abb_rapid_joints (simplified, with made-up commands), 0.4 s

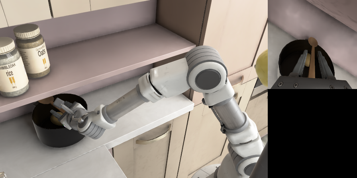R joints -56 27 -1 104 -104 44 -74, 513 425 1025, 93 15 -34, 27 -89 37, 36. Torso joints 181. Camera -182 554 1597, 67 -44 -60, -54 -84 1
MoveAbsJ [-56.5,26.6,-1.1,104.1,-103.6,44.4,-74.3], v10, fine, tool0;
g_MoveTo 36.0;
Set_torso [181.3];

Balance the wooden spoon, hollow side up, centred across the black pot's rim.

MoveAbsJ [-58.5,21.2,0.0,108.9,-100.8,46.8,-75.9], v100, fine, tool0;
